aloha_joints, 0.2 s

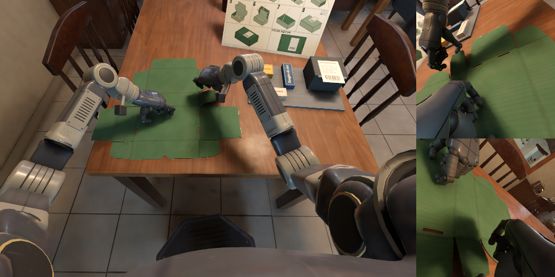R joints 17 38 -32 76 37 -67 -40, 610 -98 785, 23 -4 -97, 61 78 11, 32, tips 14 14 108, 16 78 108, 6 44 74, -10 40 66, -21 39 60. L joints 31 53 -62 66 77 -78 -56, 529 100 759, -8 1 -100, -20 98 2, 31, tips 16 -15 107, 16 -78 107, 6 -44 74, -10 -40 66, -22 -39 60. Torso joints 494. Base. Head -9 60. Camera 95 -12 1338, 49 -8 -87, -16 -99 0
[0.539, 0.921, -1.088, 1.151, 1.343, -1.364, -0.969, 0.32, 0.016, -0.015, 0.107, 0.016, -0.078, 0.107, 0.006, -0.044, 0.074, -0.010, -0.040, 0.066, -0.022, -0.039, 0.060, 0.298, 0.656, -0.563, 1.332, 0.644, -1.169, -0.701, 0.33, 0.014, 0.014, 0.108, 0.016, 0.078, 0.108, 0.006, 0.044, 0.074, -0.010, 0.040, 0.066, -0.021, 0.039, 0.060, 0.494, 0.000, 0.000, 0.000, -0.160, 1.052]

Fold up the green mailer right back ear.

[0.527, 0.914, -1.097, 1.125, 1.335, -1.356, -0.982, 0.41, 0.015, -0.013, 0.107, 0.013, -0.091, 0.111, 0.006, -0.044, 0.073, -0.010, -0.040, 0.067, -0.021, -0.039, 0.060, 0.237, 0.706, -0.566, 1.331, 0.621, -1.191, -0.614, 0.30, 0.018, 0.018, 0.107, 0.015, 0.078, 0.108, 0.006, 0.044, 0.074, -0.010, 0.040, 0.066, -0.021, 0.039, 0.060, 0.493, 0.000, 0.000, 0.000, -0.160, 1.051]
